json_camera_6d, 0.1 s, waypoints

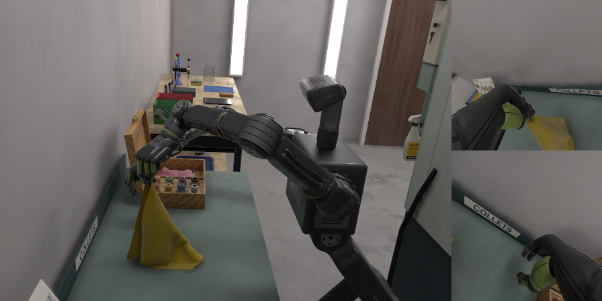R -292 141 1406, -7 94 34, -100 -6 -2, 32, tips 15 23 124, 24 70 125, 6 70 125, -10 40 66, -22 39 59. L -229 85 1177, -15 93 32, 70 -13 70, 0, tips 15 -45 124, 24 -49 125, 6 -46 125, -10 -43 56, -22 -42 51. Base. Camera 792, 7 -94 -35
{"right": {"position": [-0.292, 0.141, 1.406], "rotation": [-0.003, 0.346, -0.938, -0.998, -0.064, -0.021], "gripper": 0.032, "thumb": [0.015, 0.023, 0.124], "index": [0.024, 0.070, 0.125], "middle": [0.006, 0.070, 0.125], "ring": [-0.010, 0.040, 0.066], "little": [-0.022, 0.039, 0.059]}, "left": {"position": [-0.229, 0.085, 1.177], "rotation": [-0.702, -0.330, 0.632, 0.697, -0.132, 0.705], "gripper": 0.000, "thumb": [0.015, -0.045, 0.124], "index": [0.024, -0.049, 0.125], "middle": [0.006, -0.046, 0.125], "ring": [-0.010, -0.043, 0.056], "little": [-0.022, -0.042, 0.051]}, "base": [0.000, 0.000, 0.000]}

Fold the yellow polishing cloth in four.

{"right": {"position": [-0.292, 0.158, 1.389], "rotation": [-0.022, 0.334, -0.942, -0.998, -0.070, -0.001], "gripper": 0.031, "thumb": [0.015, 0.023, 0.124], "index": [0.024, 0.070, 0.125], "middle": [0.006, 0.070, 0.125], "ring": [-0.010, 0.040, 0.066], "little": [-0.021, 0.040, 0.059]}, "left": {"position": [-0.227, 0.119, 1.159], "rotation": [-0.702, -0.322, 0.636, 0.698, -0.130, 0.704], "gripper": 0.001, "thumb": [0.019, -0.075, 0.107], "index": [0.018, -0.032, 0.117], "middle": [0.004, -0.031, 0.115], "ring": [-0.011, -0.044, 0.055], "little": [-0.021, -0.041, 0.052]}, "base": [0.000, 0.000, -0.001]}
